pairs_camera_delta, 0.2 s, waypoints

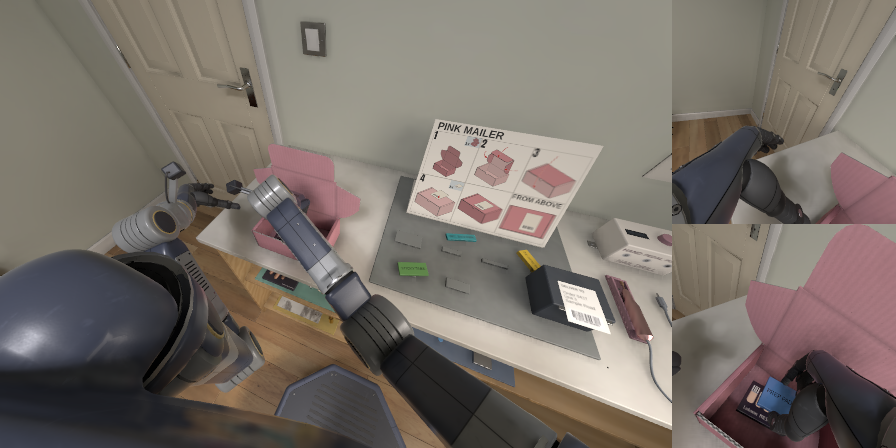R -142 -14 661, -17 60 78, 26 -74 62, 26, tips 15 18 124, 15 73 126, 6 45 63, -10 43 56, -22 42 51. L -307 -73 602, 47 -9 88, 80 46 -38, 96, tips 15 12 123, 21 -106 124, 4 -106 125, -13 -107 122, -28 -104 102. Base. Head 22 50. Camera 587, 0 -64 -77

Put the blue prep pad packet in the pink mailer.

R: position x=+2 y=+22 z=+31 rotation rx=+0.3 ry=-0.2 rz=+0.2 grip=-15 thumb thumb_x=+0 thumb_y=+12 thumb_z=-2 index index_x=+1 index_y=-12 index_z=-2 middle middle_x=+0 middle_y=+0 middle_z=+0 ring ring_x=+0 ring_y=+0 ring_z=+0 little little_x=+1 little_y=-1 little_z=+1 | L: position x=+0 y=+0 z=+0
